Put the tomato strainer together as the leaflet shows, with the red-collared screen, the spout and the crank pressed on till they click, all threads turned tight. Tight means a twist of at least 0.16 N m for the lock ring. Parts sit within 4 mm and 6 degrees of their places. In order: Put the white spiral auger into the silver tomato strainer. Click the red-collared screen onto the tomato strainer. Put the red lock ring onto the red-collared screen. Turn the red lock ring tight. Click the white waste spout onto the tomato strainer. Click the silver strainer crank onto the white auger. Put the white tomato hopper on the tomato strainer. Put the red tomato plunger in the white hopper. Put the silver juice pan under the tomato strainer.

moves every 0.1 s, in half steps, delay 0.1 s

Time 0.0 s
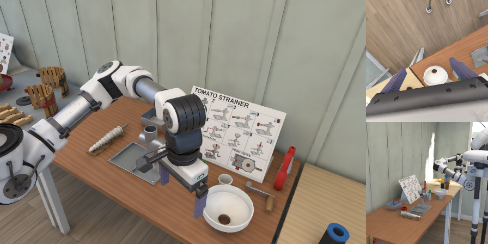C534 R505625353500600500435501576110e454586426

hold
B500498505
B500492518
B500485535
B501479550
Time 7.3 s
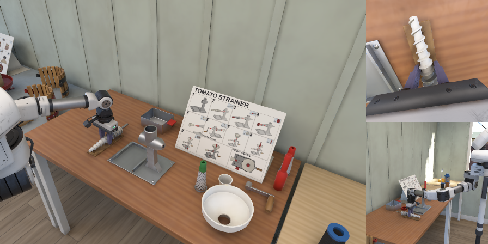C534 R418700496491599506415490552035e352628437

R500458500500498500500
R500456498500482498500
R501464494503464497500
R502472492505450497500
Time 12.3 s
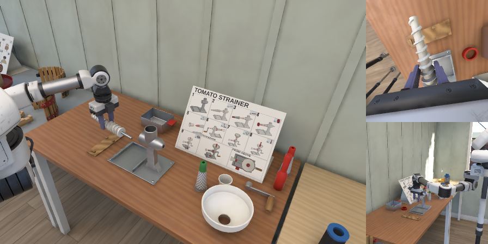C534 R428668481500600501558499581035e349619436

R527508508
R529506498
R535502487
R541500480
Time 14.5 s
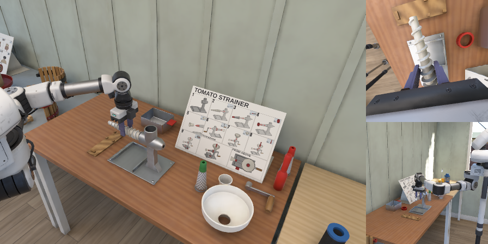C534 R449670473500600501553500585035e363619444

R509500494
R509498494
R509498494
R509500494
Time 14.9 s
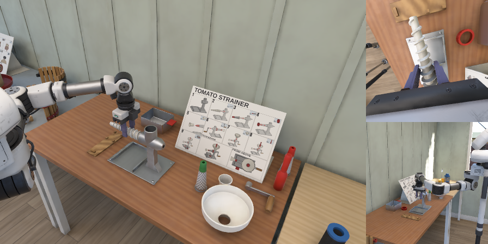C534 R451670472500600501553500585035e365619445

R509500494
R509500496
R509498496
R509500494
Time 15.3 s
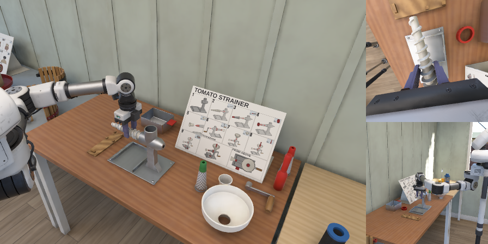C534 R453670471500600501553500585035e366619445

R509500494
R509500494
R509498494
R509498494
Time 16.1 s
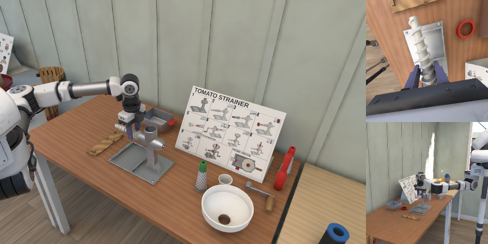C534 R458670468500600501553500585035e369619446

R509500494
R511498494
R511498494
R509500494
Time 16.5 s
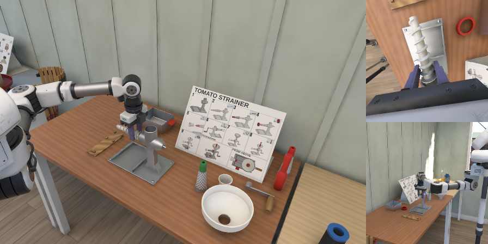C534 R460670467500600501553500585035e371619447

R509500494500498500500
R509500494
R509500496
R509500496
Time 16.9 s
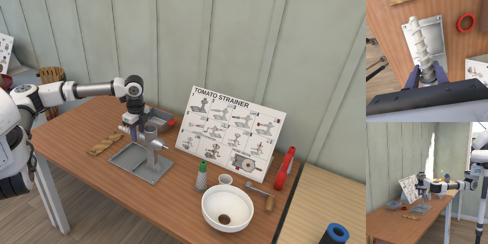C534 R462670465500600500552500585035e373618448

R509500494
R509498494
R509498496
R511500494
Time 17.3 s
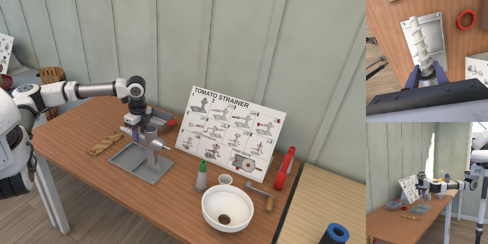C534 R464670464500600501552500585035e374618448

R500500500500500500500
hold
hold
hold
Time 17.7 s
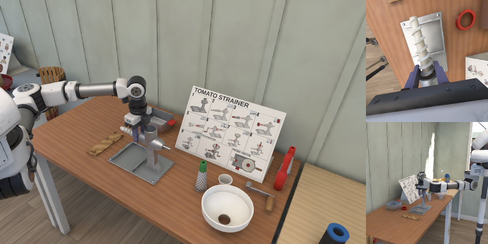C534 R464670464499600501553500585035e375618448

hold
R502498498500500500525
hold
hold
hold
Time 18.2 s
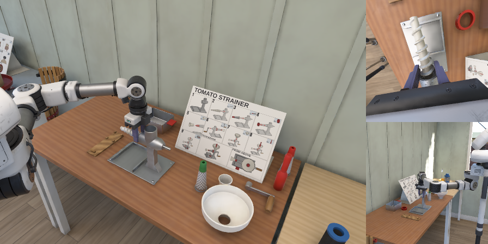C534 R464670464499600501553500585043e375618448

hold
hold
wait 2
R498482500
R498460502500500500496
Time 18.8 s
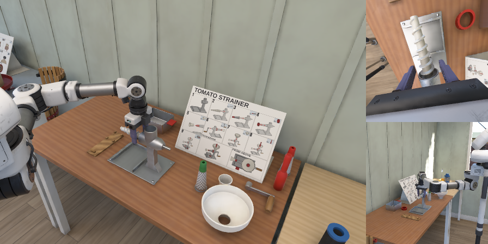C534 R464670464499600501553500585060e375618448

R500434502502502500500
R503418503505504503500e513436499
R516414510512508511500e533408497
R535420518519512516500e562412499
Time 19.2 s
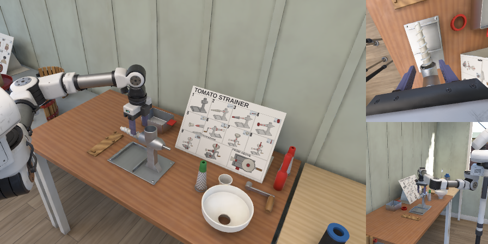C534 R464656465498600503554498584060e376609448

R563442532524516521500
R585466543527518526500
R593488542527516526500
R586500537524514521500
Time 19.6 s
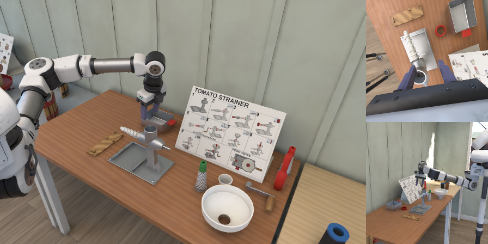C534 R477643471484597520564494577056e396594448

R564504528517510514500
R541504517510508508500
R521504508
hold
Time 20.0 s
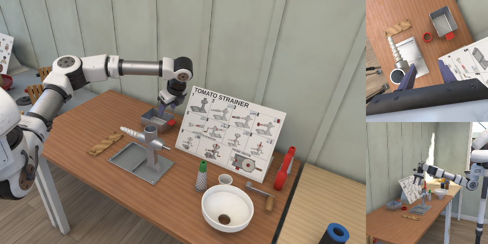C534 R491643477475591534570493571056e415592446

R500502502
hold
hold
hold
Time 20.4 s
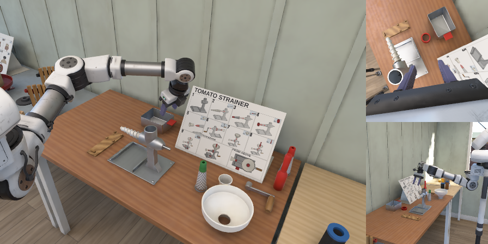C534 R492644477475590535571493570056e416592446

B500499500
B501497500
B501493500
B502488500
B503484500
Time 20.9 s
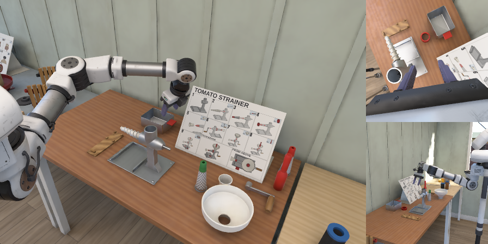C534 R494644477475590535571493570056e417592446

B504481500
B504477500
B504474501
B505471501
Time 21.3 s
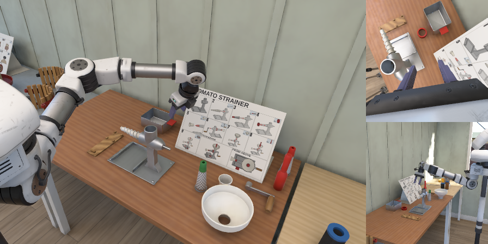C534 R501644474475590535571493570056e425592443

B506468500
B506465500
B506463500
B507461500
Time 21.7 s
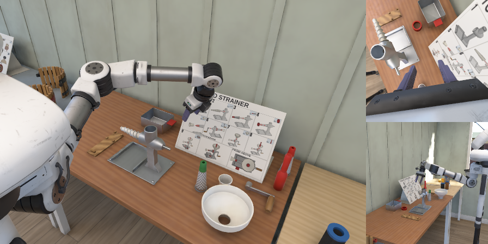C534 R516644468475590535571493570056e438592438

B507459500
B507458500
B508457500
B508457500
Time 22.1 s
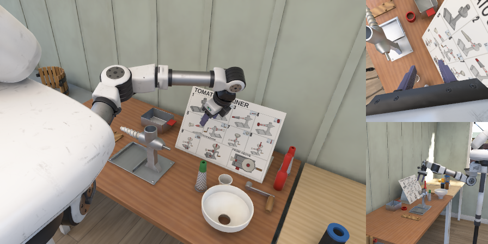C534 R533644461475590535571493570056e455592431

B508456500
B508456500
B508457501
B507458501
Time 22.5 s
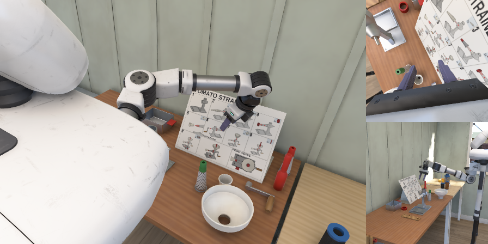C534 R551644454475590535571493570056e473592424

B507459500
B507460500
B507462500
B506464500
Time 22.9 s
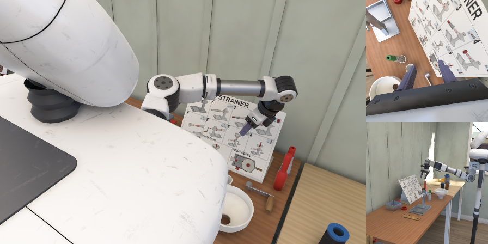C534 R568644448475590535571493570056e490592417

B506467500
B505470500
B505473500
B504475500
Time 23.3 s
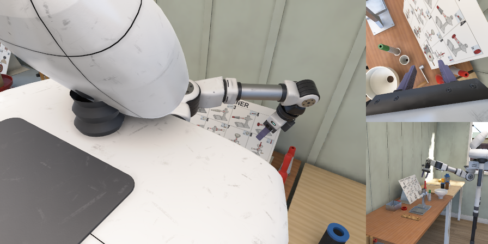C534 R582644443475590535571493570056e504592412

B504479500
B503483500
B502487500
B501490500
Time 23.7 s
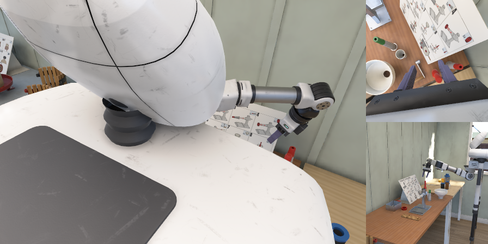C534 R590644439475590535571493570056e513592408

B501494500
hold
hold
hold
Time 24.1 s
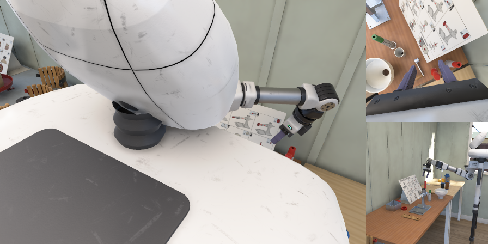C534 R592644439475590535571493570056e516592407

hold
hold
R527506510503502505500
R557514520508506510500
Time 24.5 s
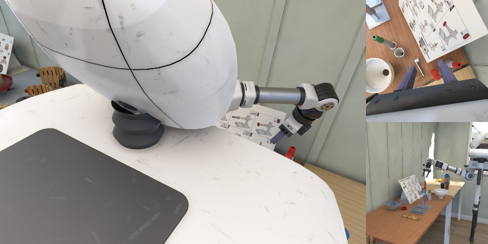C534 R592644439475590535571493570056e516592407

R582522528515510517500
R595528533520512523500
R596540529519512525500
R590552521520512523500
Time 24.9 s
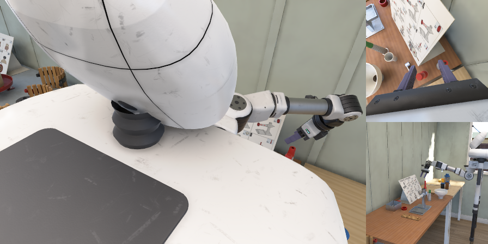C534 R610649445465582546576496565056e538596402

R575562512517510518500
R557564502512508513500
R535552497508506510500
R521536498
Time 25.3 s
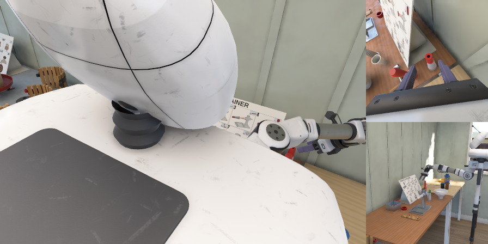C534 R624662447459572556580500560056e561609389

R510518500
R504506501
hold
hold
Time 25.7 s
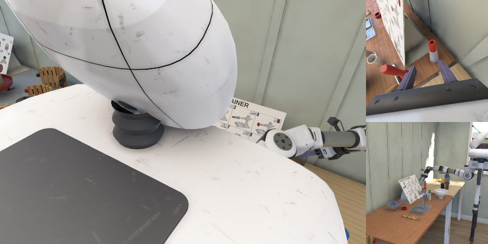C534 R626665447458571557581500559056e565613385

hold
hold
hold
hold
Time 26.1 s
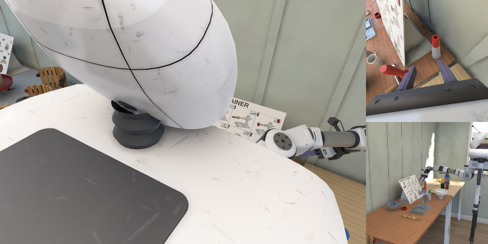C534 R626665447458571557581500559056e565613385

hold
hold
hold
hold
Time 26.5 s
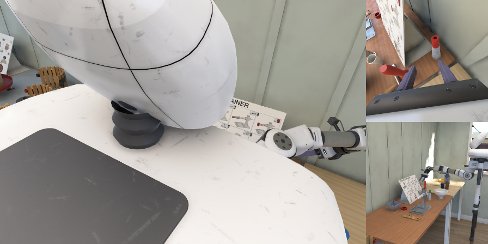C534 R626665447458571557581500559056e565613385

hold
R498506510507506504500
R497510524513512507500
R494516536518518510500
R495518542522520513500
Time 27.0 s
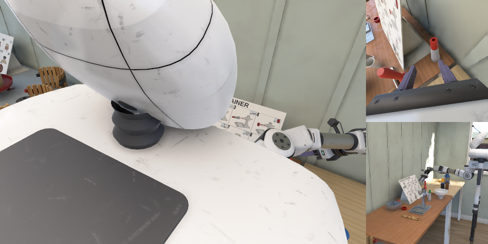C534 R626666449459567562583499555056e564614386

R495518544524522513500
R494518546524522513500
R490520547518518510500
R488522545513512507500
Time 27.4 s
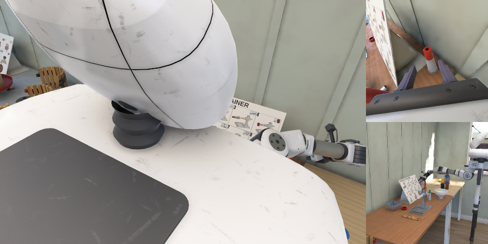C534 R625670459465551579591500541056e562616389

R486522544
R485524542502502500500
R486522538
R487518534
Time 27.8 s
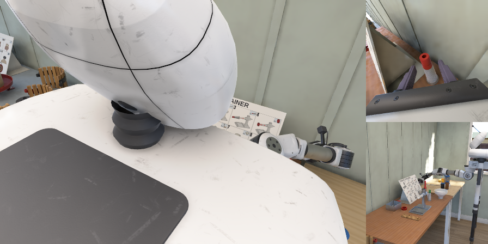C534 R622675469468545583593500536056e560620390

R491514525
R492508517
hold
R500502502
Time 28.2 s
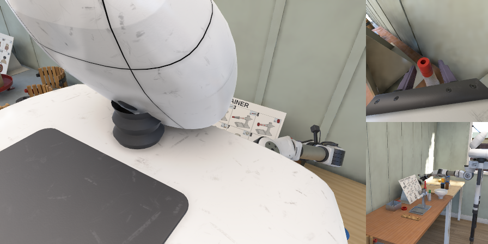C534 R620678475468545583593500536056e560624390

R500500500500500500460
R500500500500500500460
R500500500500500500460
hold
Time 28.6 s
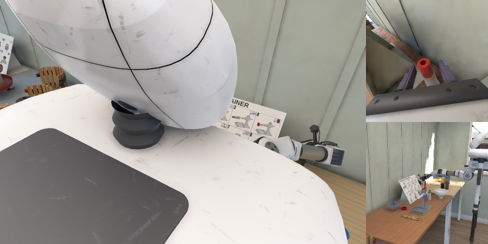C534 R620678475468545583593500536056e560624390

R500500500500500500460
R500500500500500500463
hold
hold
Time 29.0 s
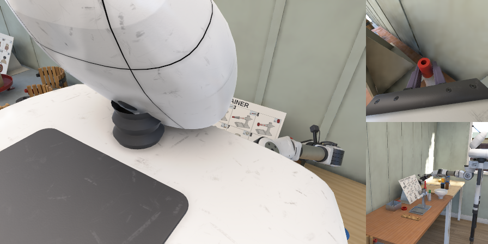C534 R620679475468545583593500536027e560624390

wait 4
R500480500
R500456498498500498500
R504426489493502484500
R509406475488504471500
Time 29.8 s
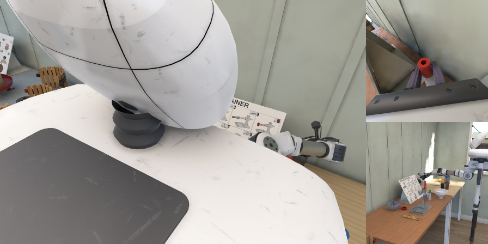C534 R620674475468545583593500536027e559620392

R508396463484504460500
R501402449479504455500
R485404448477504454500
R467406452475502456500
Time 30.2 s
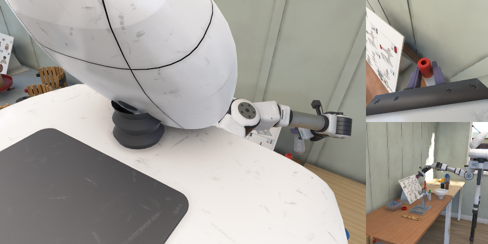C534 R621651465489563577591475534026e543600400

R449410461472500457500e373456530
R435412470473500462500e367478527
R420418483475500464500
R412424489474498468500
